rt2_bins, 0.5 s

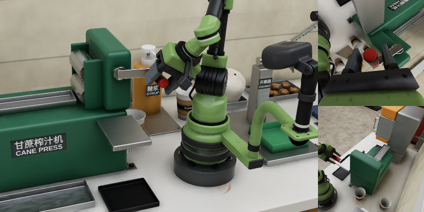R 157 17 1159, 47 -42 -78, 86 0 52, 49. Camera 620 1112 1662, -35 -83 -43, -93 37 4

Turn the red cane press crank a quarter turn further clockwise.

0 118 138 166 128 128 128 15
